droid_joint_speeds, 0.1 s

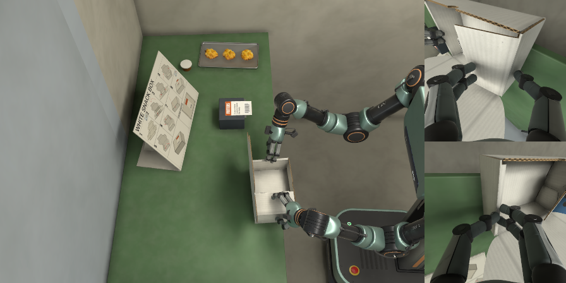R joints 28 0 94 29 -106 -86, 577 -125 865, 21 47 -86, -20 88 43, 0, tips 0 -1 141, 12 15 149, -12 9 147. L joints 11 -4 113 28 -91 -67, 546 97 866, 47 -53 -71, -9 77 -63, 66, tips 0 42 146, 12 -41 147, -12 -41 147. Torso joints 641. Base. Camera 653 797 2368, 9 -55 -83, -100 -7 -6

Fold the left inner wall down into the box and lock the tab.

[0.00, -0.01, 0.00, -0.01, 0.00, 0.00, 1.00, 0.000, 0.000, 0.000, 0.000, 0.000, 0.000, 0.000, 0.000, 0.000, 0.48, -0.15, -0.55, -0.38, -0.58, -0.21, 0.50, 0.000, -0.011, 0.000, 0.000, 0.000, 0.000, 0.000, 0.012, 0.000, 0.000, 0.000, 0.000, 0.00]
